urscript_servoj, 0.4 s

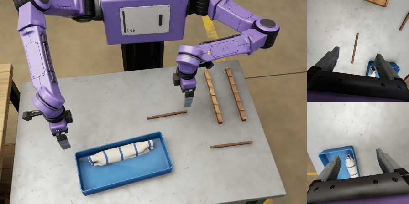R joints 143 27 15 84 -12 -78 -67, 562 -325 160, 0 0 -100, -98 -18 0, 94. L joints 95 44 97 115 -41 -121 30, 430 120 157, 1 -1 -100, 99 11 0, 94. Torso joints 674. Base. Camera 1147 -74 1209, -55 6 -84, 10 100 1
servoj([2.4982, 0.4760, 0.2643, 1.4653, -0.2082, -1.3583, -1.1709]) # right
rq_move(0) # right
servoj([1.6618, 0.7662, 1.6951, 2.0059, -0.7130, -2.1070, 0.5163]) # left
rq_move(1) # left
set_torso([0.674])
set_base([0.000, 0.000, 0.0000])

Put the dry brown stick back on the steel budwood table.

servoj([2.4978, 0.4754, 0.2648, 1.4639, -0.2076, -1.3589, -1.1708]) # right
servoj([1.6776, 0.7718, 1.6916, 2.0016, -0.6914, -2.1180, 0.5149]) # left
rq_move(0) # left
set_base([0.000, 0.000, 0.0001])
